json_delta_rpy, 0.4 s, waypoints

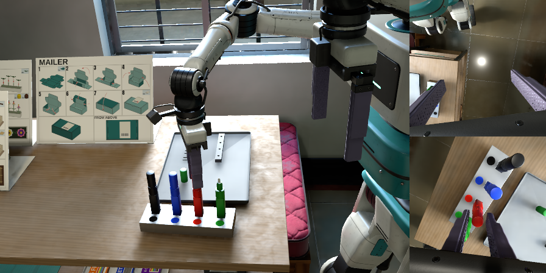R 519 -101 925, 0 0 -100, 7 -100 0, 33. L 310 207 1200, 0 0 -100, 0 100 0, 128. Base. Camera 599 831 1591, -10 -86 -51, -99 16 -7

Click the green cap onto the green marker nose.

{"right": {"position": {"x": 1.0, "y": -11.1, "z": 31.6}, "rotation": {"roll": 0.0, "pitch": -0.1, "yaw": 1.0}}, "left": {"position": {"x": -0.1, "y": 0.0, "z": -0.2}}}
